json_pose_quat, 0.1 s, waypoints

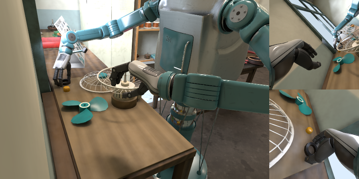R 584 -284 23, 1 0 -100, 64 77 1, 65, tips 15 7 124, 22 87 126, 4 86 125. L 490 213 206, 35 -60 -72, -36 62 -70, 28, tips 15 -25 125, 21 -68 125, 4 -69 125. Base. Camera 684 630 440, -44 -77 -46, -89 46 6
{"right": {"position": [0.584, -0.284, 0.023], "rotation": [0.004, 0.342, 0.940, 0.002], "gripper": 0.065, "thumb": [0.015, 0.007, 0.124], "index": [0.022, 0.087, 0.126], "middle": [0.004, 0.086, 0.125]}, "left": {"position": [0.490, 0.213, 0.206], "rotation": [0.097, -0.240, 0.895, -0.363], "gripper": 0.028, "thumb": [0.015, -0.025, 0.125], "index": [0.021, -0.068, 0.125], "middle": [0.004, -0.069, 0.125]}, "base": [0.000, 0.000, 0.000]}

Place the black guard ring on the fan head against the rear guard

{"right": {"position": [0.583, -0.285, 0.022], "rotation": [0.000, 0.342, 0.940, -0.004], "gripper": 0.046, "thumb": [0.015, 0.018, 0.124], "index": [0.022, 0.077, 0.125], "middle": [0.004, 0.076, 0.125]}, "left": {"position": [0.490, 0.213, 0.205], "rotation": [0.097, -0.236, 0.896, -0.364], "middle": [0.004, -0.068, 0.125]}, "base": [0.000, 0.000, -0.001]}
